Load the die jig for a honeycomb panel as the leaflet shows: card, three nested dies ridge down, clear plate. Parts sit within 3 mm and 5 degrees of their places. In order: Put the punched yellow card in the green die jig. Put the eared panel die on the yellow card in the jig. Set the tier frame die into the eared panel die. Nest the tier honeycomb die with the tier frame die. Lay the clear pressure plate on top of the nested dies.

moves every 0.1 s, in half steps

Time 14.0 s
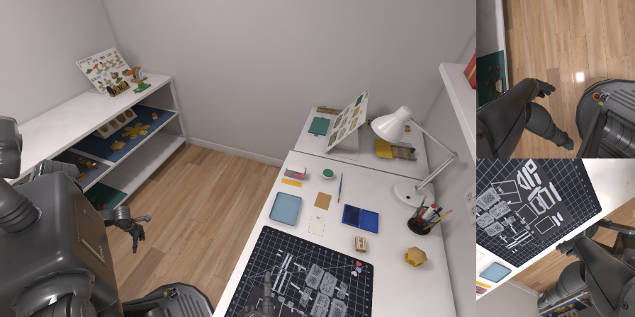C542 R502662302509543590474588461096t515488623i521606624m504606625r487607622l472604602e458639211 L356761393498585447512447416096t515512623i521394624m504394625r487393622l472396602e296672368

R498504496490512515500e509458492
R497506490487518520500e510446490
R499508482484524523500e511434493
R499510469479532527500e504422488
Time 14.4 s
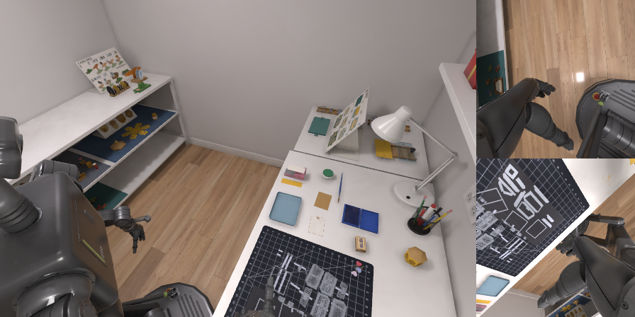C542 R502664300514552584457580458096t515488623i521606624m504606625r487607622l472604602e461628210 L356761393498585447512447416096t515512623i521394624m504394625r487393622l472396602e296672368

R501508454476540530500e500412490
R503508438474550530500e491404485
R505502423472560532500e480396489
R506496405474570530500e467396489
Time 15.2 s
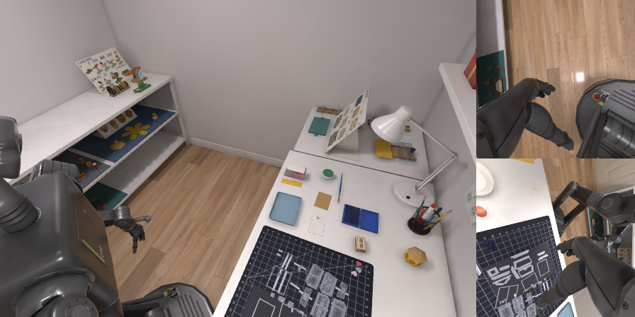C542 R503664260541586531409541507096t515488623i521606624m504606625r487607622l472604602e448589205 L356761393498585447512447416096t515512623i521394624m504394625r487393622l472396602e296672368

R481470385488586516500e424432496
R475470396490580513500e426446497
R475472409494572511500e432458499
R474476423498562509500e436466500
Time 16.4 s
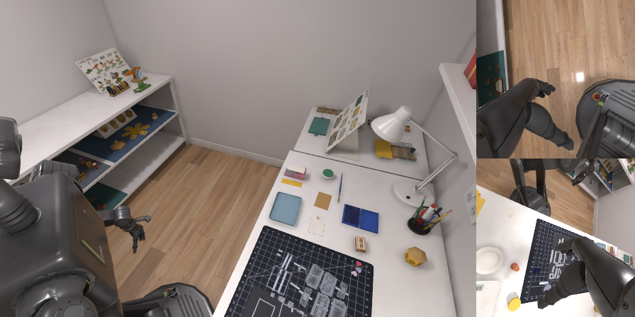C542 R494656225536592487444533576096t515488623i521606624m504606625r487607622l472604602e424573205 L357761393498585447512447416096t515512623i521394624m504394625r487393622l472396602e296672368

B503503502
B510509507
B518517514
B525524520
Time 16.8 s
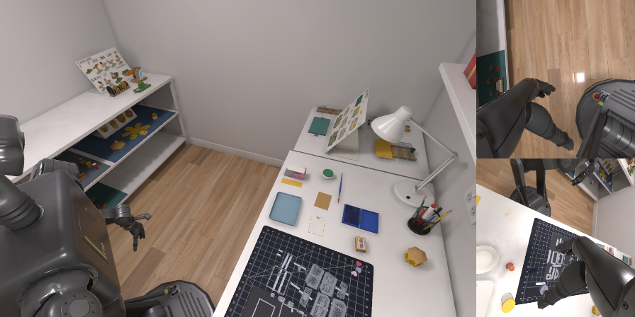C542 R497656231537592489442532575096t515488623i521606624m504606625r487607622l472604602e428573211 L356761397500585447514447416096t515512623i521394624m504394625r487393622l472396602e296672372

B532531525
B538537529
R500498503 B542540532
B545543535
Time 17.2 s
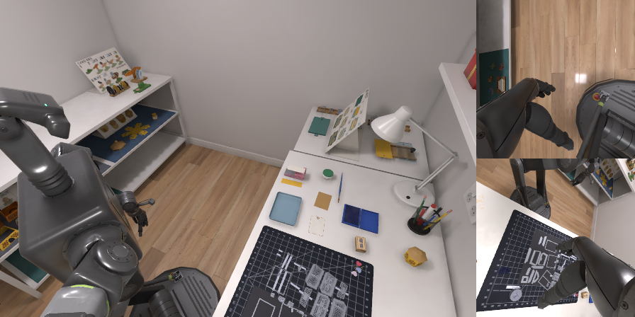C542 R509656265537592491436533569096t515488623i521606624m504606625r487607622l472604602e443573237 L355761418504584447521447418096t515512623i521394624m504394625r487393622l472396602e297672386

B547546537
B546546537
B545545536
B544543535
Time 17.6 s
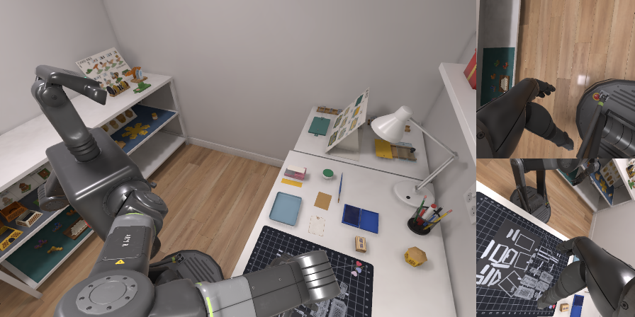C542 R521656307538592496428533562096t515488623i521606624m504606625r487607622l472604602e458573272 L351761442510584447530447421096t515512623i521394624m504394625r487393622l472396602e297672404

B541540532
B536535528
B530528523
B523521517
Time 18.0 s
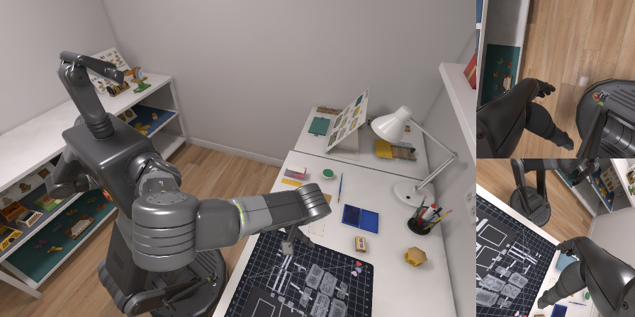C542 R527656342538592499423533555096t515488623i521606624m504606625r487607622l472604602e466573301 L345761461515584448537447424096t515512623i521394624m504394625r487393622l472396602e295672418

B516515512
B507507506
L501498497 B503502501
B505501500
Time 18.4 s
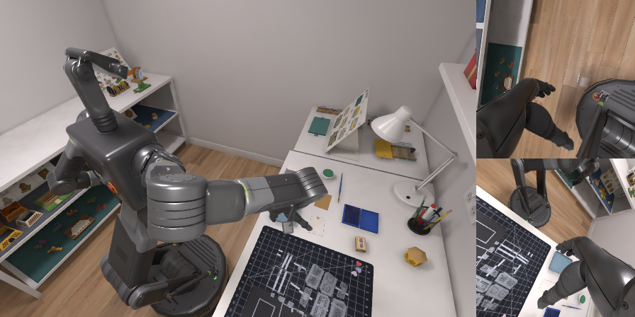C542 R528656350539592500422533553096t515488623i521606624m504606625r487607622l472604602e468573309 L343761465516584449538447424096t515512623i521394624m504394625r487393622l472396602e294672422

B510502500
B515504500
B520506500
B525508500
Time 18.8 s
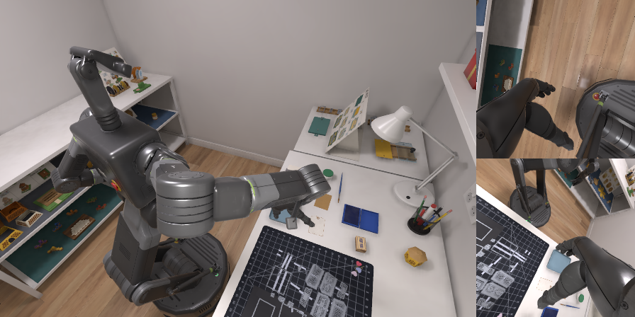C542 R531656355538592500422532554096t515488623i521606624m504606625r487607622l472604602e472573315 L346761471516585449539447424096t515512623i521394624m504394625r487393622l472396602e297672428

B529509500
B533510500
B538511500
B542512501
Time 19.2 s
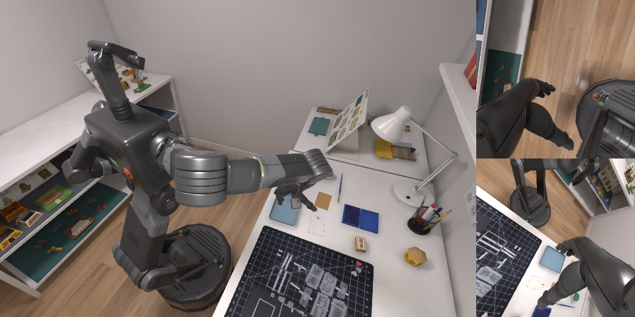C542 R536656369539592500422533554096t515488623i521606624m504606625r487607622l472604602e477573328 L352761485516585449538447424096t515512623i521394624m504394625r487393622l472396602e303672442

B546514501
B549515500
B553516500
B556517501
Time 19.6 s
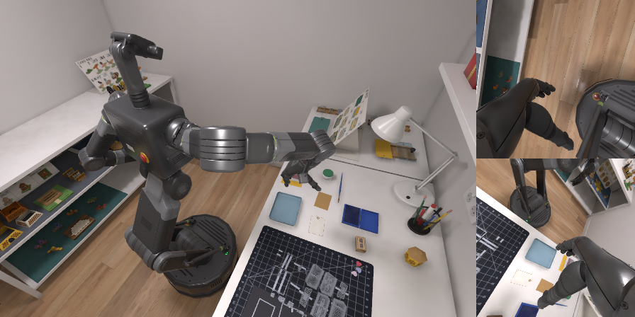C542 R545656390539592500422533553096t515488623i521606624m504606625r487607622l472604602e486573349 L361761505516585449539447424096t515512623i521394624m504394625r487393622l472396602e312672462

B559517501
B561518500
B563519500
B565519501
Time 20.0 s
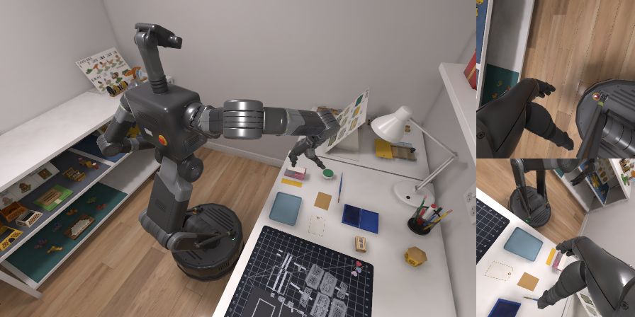C542 R556656417538592500422532553096t515488623i521606624m504606625r487607622l472604602e497573375 L371761531516585449539447424096t515512623i521394624m504394625r487393622l472396602e322672488

B568520501
B569520500
B569521500
B570521501
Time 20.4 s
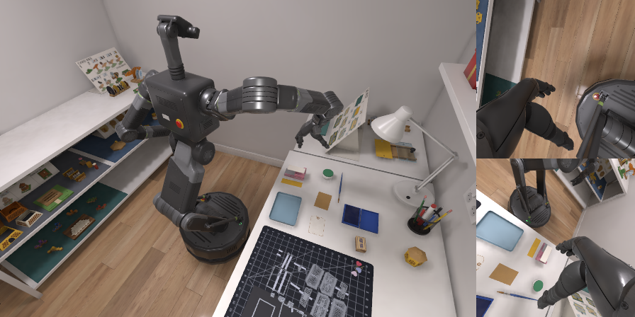C542 R568656446538592500422533553096t515488623i521606624m504606625r487607622l472604602e509573404 L384761560516585449539447425096t515512623i521394624m504394625r487393622l472396602e334672517

B571521501
B570521500
B570521500
B570521501
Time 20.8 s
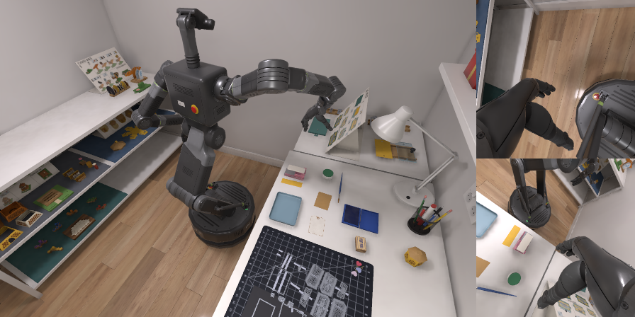C542 R581656476538592500422532553096t515488623i521606624m504606625r487607622l472604602e522573435 L396761590516585449539447425096t515512623i521394624m504394625r487393622l472396602e347672547

B569520501
B568520500
B566520500
B563519501
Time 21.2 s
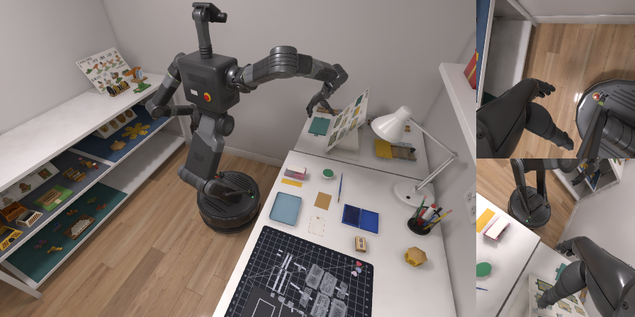C542 R593656505538592500422532553096t515488623i521606624m504606625r487607622l472604602e534573464 L408761619516585449539447425096t515512623i521394624m504394625r487393622l472396602e359672575

B561518501
B560517500
B557517500
B553516501
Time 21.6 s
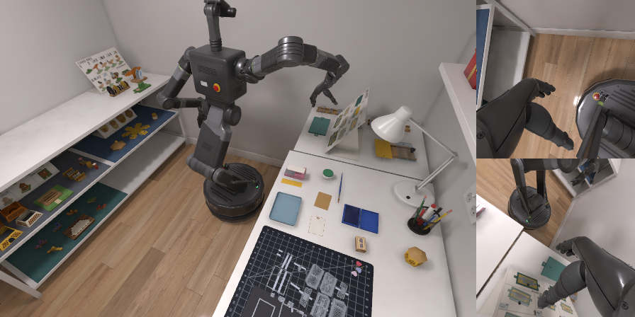C542 R603656531538592500422533553096t515488623i521606624m504606625r487607622l472604602e544573489 L418761644516585449539447425096t515512623i521394624m504394625r487393622l472396602e369672600

B550515501
B546514500
B542513500
B539511500
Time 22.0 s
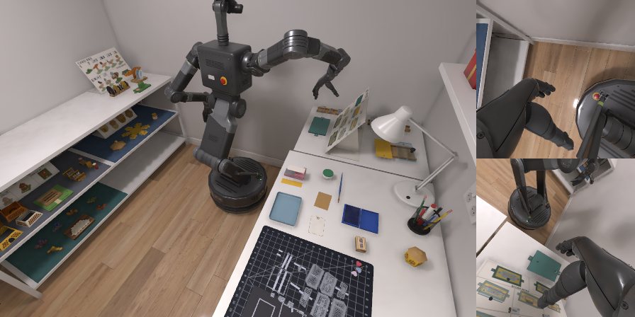C542 R612656551538592500421533553096t515488623i521606624m504606625r487607622l472604602e553573509 L426761664516584449539447425096t515512623i521394624m504394625r487393622l472396602e377672620

B535510500
B530509500
B525507500
B520506500
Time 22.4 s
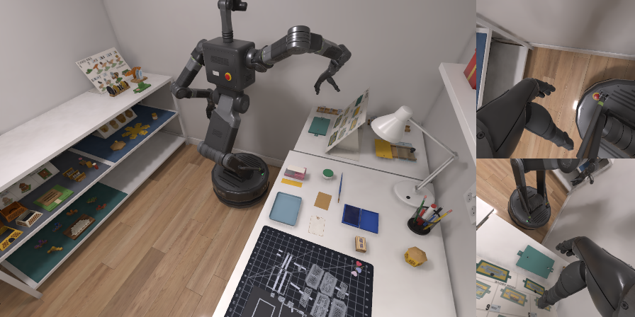C542 R617656564538592500421533553096t515488623i521606624m504606625r487607622l472604602e558573522 L432761677516584449539447425096t515512623i521394624m504394625r487393622l472396602e383672633

B516505500
B511504501
B506502500
hold
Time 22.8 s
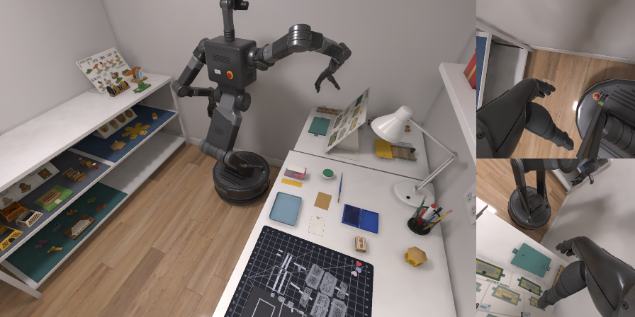C542 R619656569538592500421533553096t515488623i521606624m504606625r487607622l472604602e560573527 L433761682516584449539447425096t515512623i521394624m504394625r487393622l472396602e384672638

hold
hold
hold
hold
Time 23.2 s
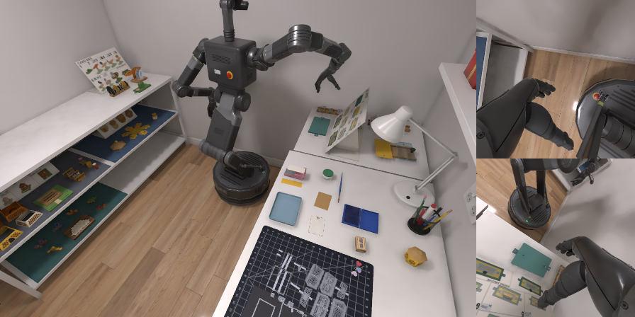C542 R619656569539592500421533553096t515488623i521606624m504606625r487607622l472604602e560573527 L433761682516585449539447425096t515512623i521394624m504394625r487393622l472396602e385672638

hold
hold
hold
hold
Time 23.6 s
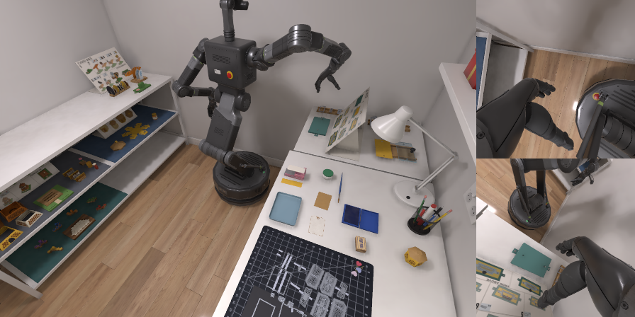C542 R619656569538592500421533553096t515488623i521606624m504606625r487607622l472604602e560573527 L434761682516585449539447425096t515512623i521394624m504394625r487393622l472396602e385672639

E489503
E465510
E434520
E402530
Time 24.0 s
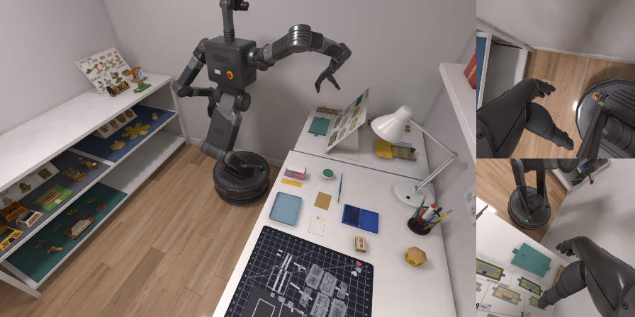C542 R619656569538592500421533553096t515488623i521606624m504606625r487607622l472604602e560573527 L433761682516585449539447425096t515512623i521394624m504394625r487393622l472396602e385672639

E376538
E358543
E351545
E355544
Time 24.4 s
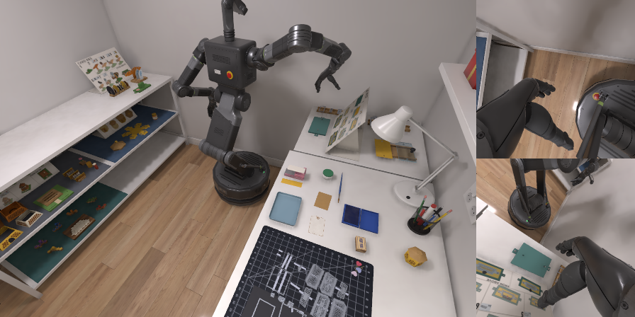C542 R619656569538592500421533553096t515488623i521606624m504606625r487607622l472604602e560573527 L434761682516585449539447425096t515512623i521394624m504394625r487393622l472396602e385672639

E369539
E393532
E425523
hold
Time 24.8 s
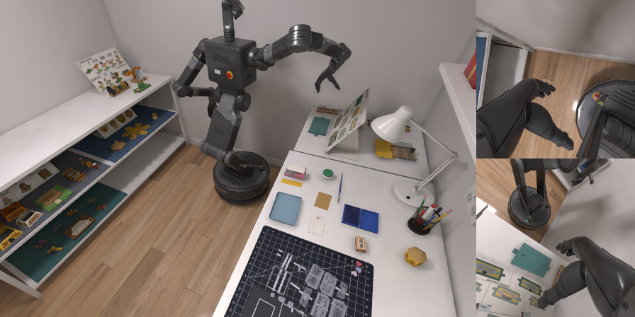C542 R619656569538592500421533553096t515488623i521606624m504606625r487607622l472604602e560573527 L433761682516585449539447425096t515512623i521394624m504394625r487393622l472396602e385672639

hold
hold
hold
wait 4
Ri501500500r500495501
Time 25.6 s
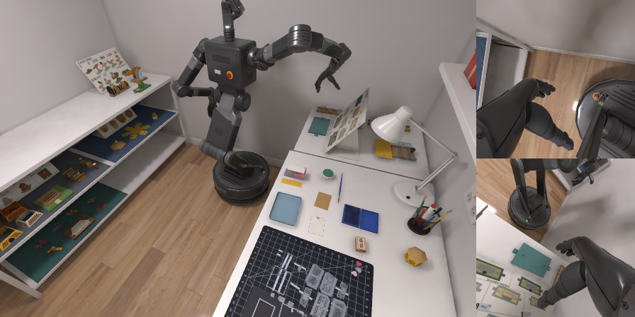C542 R619656569538592500421533553096t515488623i521606624m504606625r487607622l472604602e560573527 L433761682516585449539447425096t515512623i521394624m504394625r487393622l472396602e385672639

Rm501500500r500472499l501485506
Ri502500500m502500500r501440477l505454502
Rr502441452l507437478
Rr505466447l506453454
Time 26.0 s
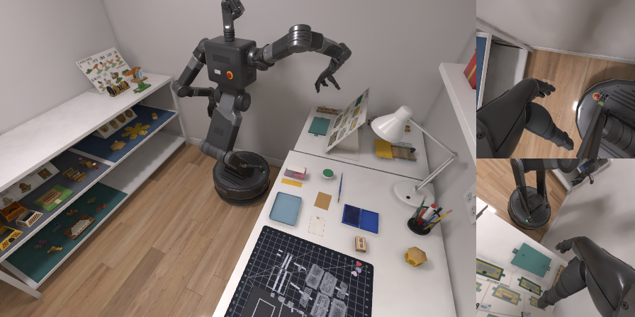C542 R619656569538592500421533553096t515488623i523605624m505606625r485559611l473572609e560573527 L433761682516585449539447425096t515512623i521394624m504394625r487393622l472396602e385672639

Rr503492468l504481457
Rr500500492l500500479
Rr500500498l500501493
Rr499500498 B501499500
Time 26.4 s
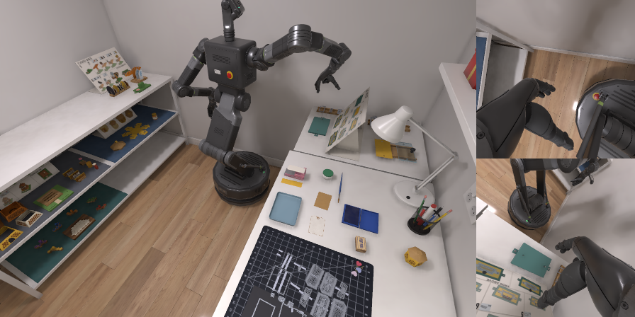C542 R619656569538592500421533553096t515488623i523606624m506606625r490540569l478539562e560573527 L433761682516585449539447425096t515512623i521394624m504394625r487393622l472396602e385672639

Rl501500498 B504493500
B509484500
B514474499
B519465499
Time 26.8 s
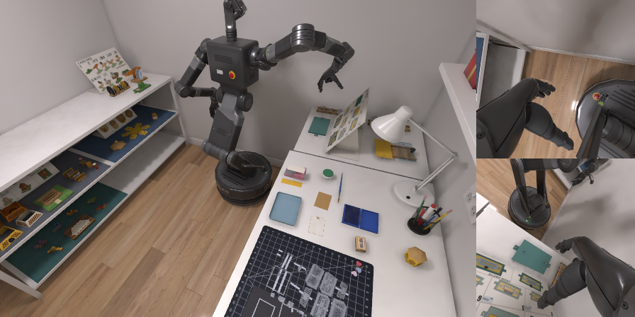C542 R625655568539592500422533553096t515488623i523606624m506606625r490540567l479539560e568573526 L440761681517584449539447425096t515512623i521394624m504394625r487393622l472396602e392672638

B523457499
B527451499
B530446499
B531444499
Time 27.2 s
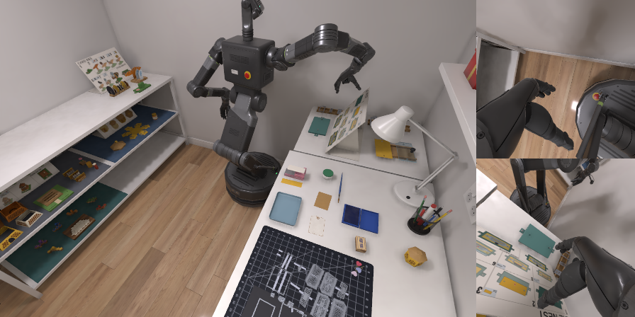C542 R649656563539592500422533553096t515488623i523606624m506606625r490540567l479539560e591573522 L464761677516584449539447425096t515512623i521394624m504394625r487393622l472396602e416672634

B532443499
B532442499
B530445499
B529448499
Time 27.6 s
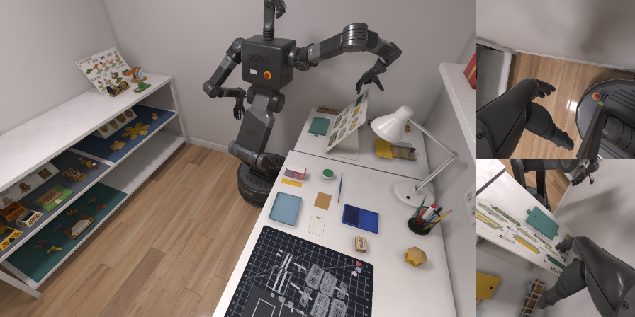C542 R678656558538592500422532553096t515488623i523606624m506606625r490540567l479539560e618573516 L493761672516585449539447424096t515512623i521394624m504394625r487393622l472396602e444672629

B526453499
B523459499
B518467500
B513476500
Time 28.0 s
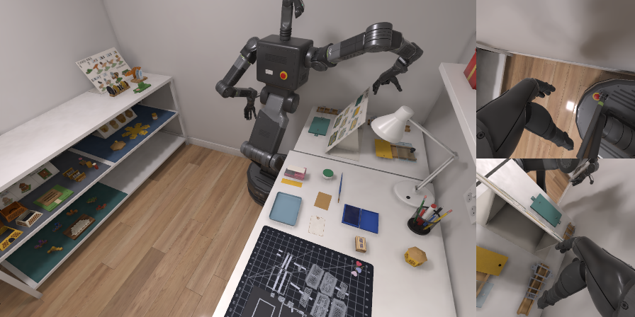C542 R698656554538592500422532553096t515488623i523606624m506606625r490540567l479539560e638573512 L514761669516585449539447424096t515512623i521394624m504394625r487393622l472396602e464672625

B508485500
hold
hold
R496498501i501498501 B500500500
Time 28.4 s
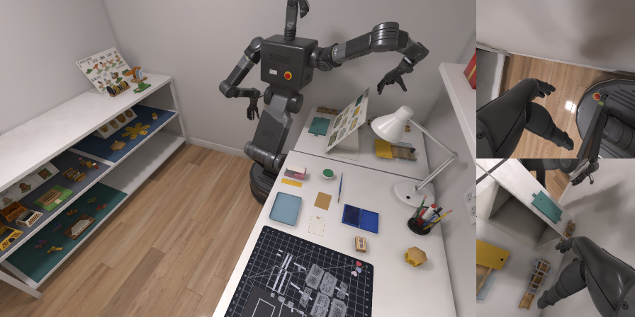C542 R702656553538592500422533553096t515488623i523606624m506606625r490540567l479539560e642573511 L517761668516585449539447424096t515512623i521394624m504394625r487393622l472396602e468672624

R493506483504502499500t500505501i501494501m500495500
R489520459508502498500
R478530435512502497500t500504501m500495500
R467540418512502499500t500505501i500499500m500499500r500500499
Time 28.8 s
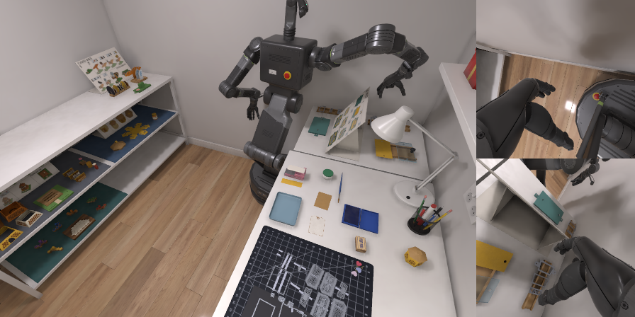C542 R699659545540592504423531556093t515492624i524599625m506602625r490540567l479539560e637575508 L518761668516585449539447424096t515512623i521394624m504394625r487393622l472396602e469672624

R465550410513500501500t500501500i499500500m500498500
R468560413512496505500
R481572422507492511500i500501500
R492586432502490516500e534556487
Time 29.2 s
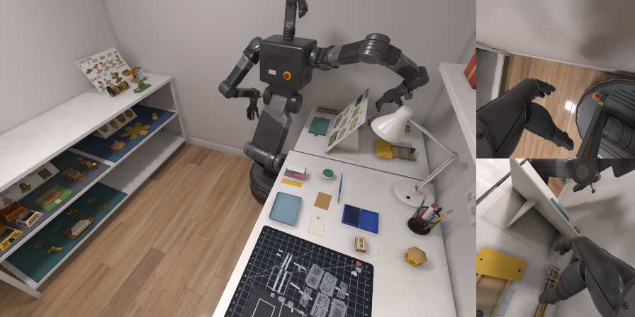C542 R693672526537592513421523557091t515494624i523600625m506600625r490540566l479539560e633582502 L518761668516585449539447424096t515512623i521394624m504394625r487393622l472396602e469672624

R506596447497486519500
R514602461494482524500
R523602479487480528500
R529600494483478529500
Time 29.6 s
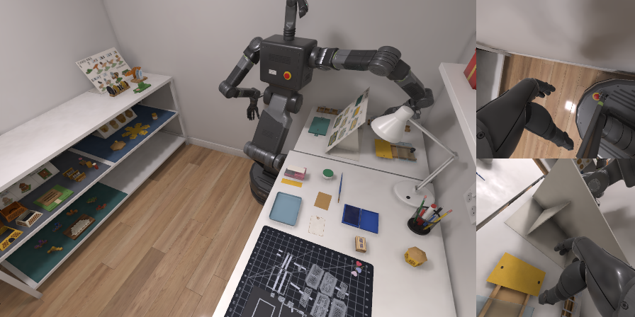C542 R695694517519597514412510546091t515494624i524600625m506600625r490540566l479539560e651597505 L518761668516585449539447424096t515512623i521394624m504394625r487393622l472396602e469672625

R531596506479482529500
R528592511478486525500
R518574512484490517500
R508554508490496509500
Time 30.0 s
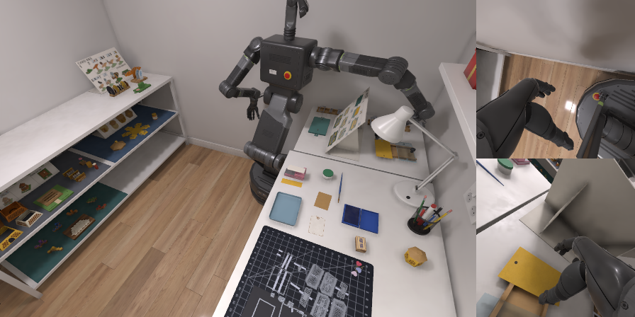C542 R700714517500600503406499535091t515494624i524600625m506600625r490540566l479539560e670613519 L518761668516585449539447424096t515512623i521394624m504394625r487393622l472396602e469672624

R502528506
R501508504498500499500
hold
hold
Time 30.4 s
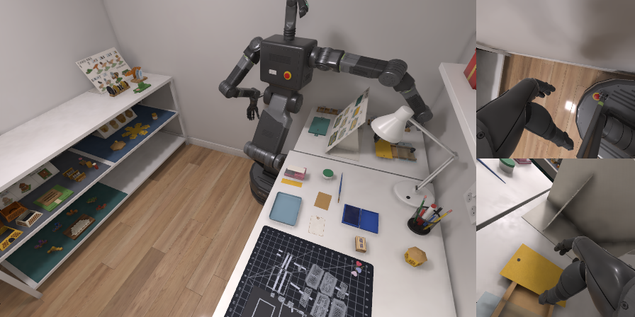C542 R700717518499600501406499535091t515494624i524600625m506600625r490540566l479539560e673616522 L518761668516585449539447424096t515512623i521394624m504394625r487393622l472396602e469672624

hold
hold
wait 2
R501516502
R501534504498500501500
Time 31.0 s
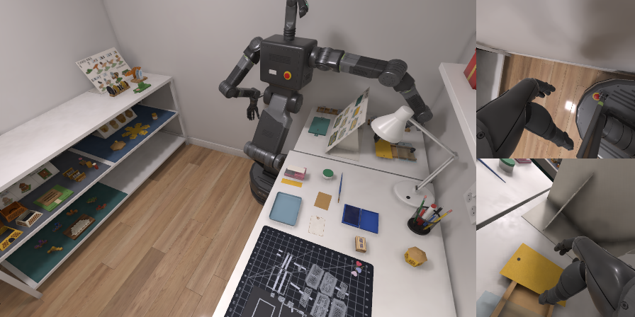C542 R700719518499600501406499535091t515494624i524600625m506600625r490540566l479539560e673617522 L518761668516585449539447424096t515512623i521394624m504394625r487393622l472396602e469672624

R501544504
R501540504
R499532502
R499524502
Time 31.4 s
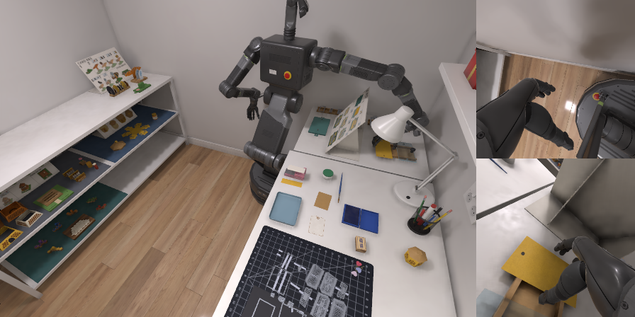C542 R700728518499600500406499535091t515494624i524600625m506600625r490540566l479539560e677624528 L518761668516585449539447424096t515512623i521394624m504394625r487393622l472396602e469672624

R498512501
hold
hold
hold
R501498504
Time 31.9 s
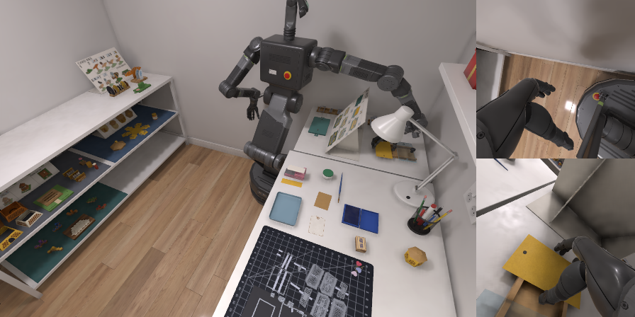C542 R700729518499600500406499535091t515494624i524600625m506600625r490540566l479539560e677626529 L518761668516585449539447424096t515512623i521394624m504394625r487393622l472396602e469672624

R501500504
hold
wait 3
Rt500504500i500497500m500497500
Rt500506500i500495500m500495500
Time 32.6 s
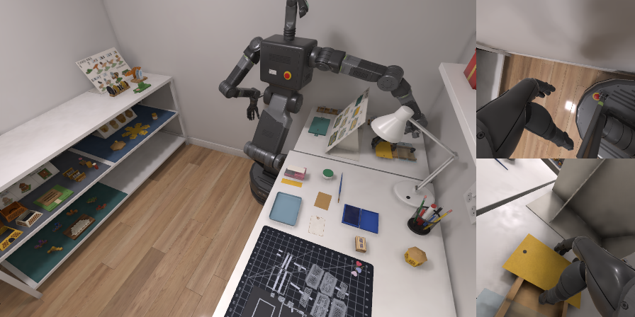C542 R700730518499600500406499535090t515494624i524599625m506599625r490540566l479539560e677626529 L518761668516585449539447424096t515512623i521394624m504394625r487393622l472396602e469672624

Rt500506500i500495500
Rt500502500i499500500m501499500
R499496502t500502500i499500500m501499500l500500499
R499492502r500501499
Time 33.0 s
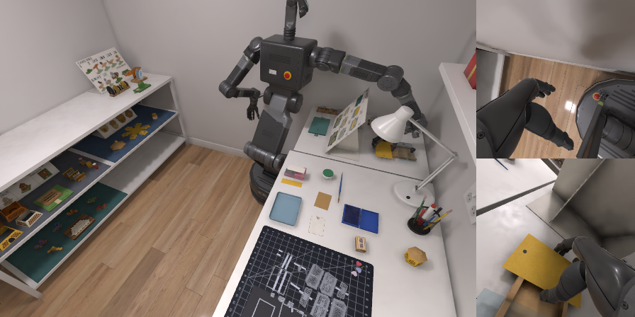C542 R700730518499600500406499535083t515499624i523597625m506596625r490540566l479539559e677626529 L518761668516585449539447424096t515512623i521394624m504394625r487393622l472396602e469672624

R501484502t500503500i501498500m500498500
R501476502
R499472502r500500499
R499472502t500502501i500499500
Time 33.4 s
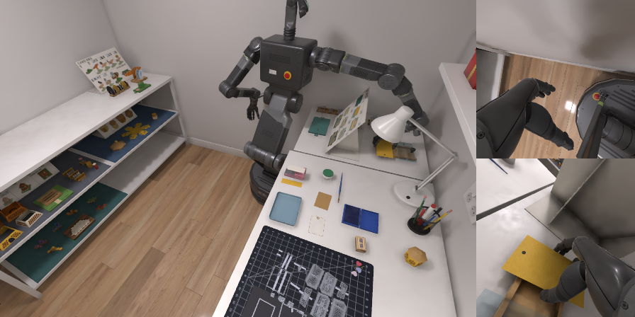C542 R700726518499600500406499535081t515500624i524596625m507595625r490541565l479539559e676622526 L518761668516585449539447424096t515512623i521394624m504394625r487393622l472396602e469672624

R499476502
R501484502
hold
hold
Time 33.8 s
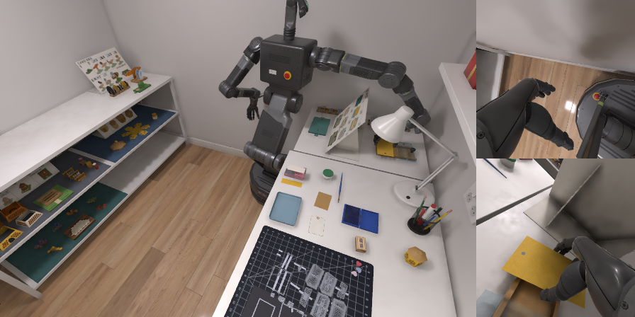C542 R700723518499600500406499535081t515500625i524596625m507595625r490540565l479539559e675620525 L518761668516585449539447424096t515512623i521394624m504394625r487393622l472396602e469672624

Rt501502500
hold
hold
R499498502
R497498503
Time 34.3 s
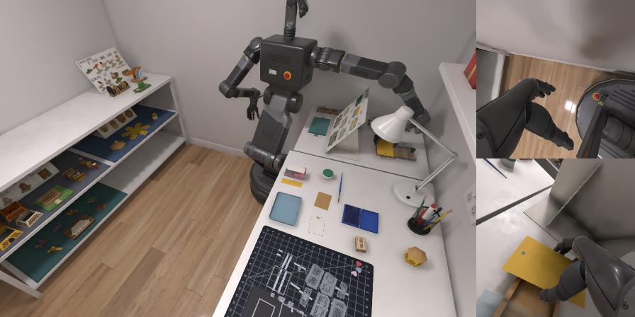C542 R700723518499600500406499535081t516500624i524596625m507595625r490540565l479539559e675620525 L518761668516585449539447424096t515512623i521394624m504394625r487393622l472396602e469672624

hold
hold
hold
R503480503
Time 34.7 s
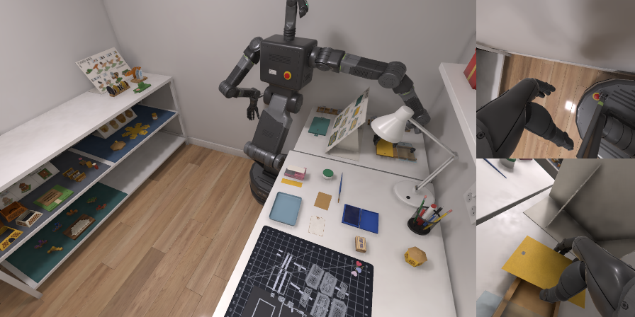C542 R700723518499600500406499535081t516500624i524596625m507595625r490540565l479539559e675620525 L518761668516585449539447424096t515512623i521394624m504394625r487393622l472396602e469672624

R506462507499500502500
R514444515495504505500
R523432523493506506500
R531424531493508506500
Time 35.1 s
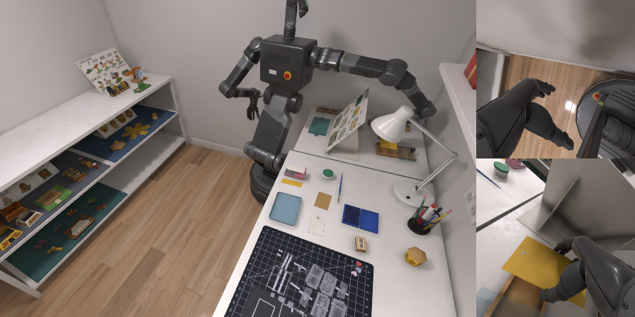C542 R704710521496600497407497538081t516500624i524596625m507595625r490540565l479539559e673616522 L518761668516585449539447424096t515512623i521394624m504394625r487393622l472396602e469672624

R535418538491510506500
R533416545491512506500
R525414547493512506500
R513412548496512507500e490492486
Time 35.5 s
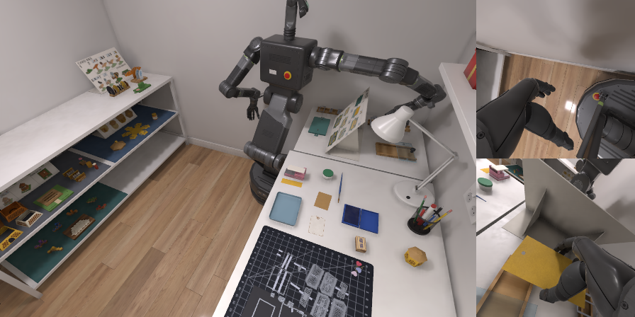C542 R710693529491599493411495545081t516500624i524596625m507595625r490540565l479539559e671613520 L518761668516585449539447424096t515512623i521394624m504394625r487393622l472396602e469672624

R500414548495512505500e482492480
R485414545495510505500
R472414541497508503500
R459418538499508502500
